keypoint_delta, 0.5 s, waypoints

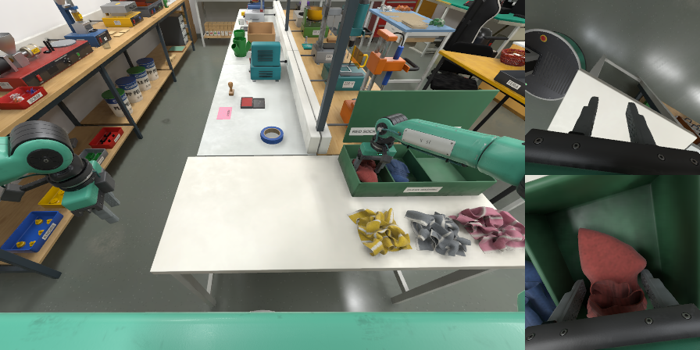R 420 596 553, 0 100 1, -100 0 6, 80. L -374 435 263, 0 100 1, -38 -1 93, 40. Base. Head 0 49. Camera 632, 0 75 66, 100 0 0

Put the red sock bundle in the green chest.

R499410505501500499501499499 B500500500
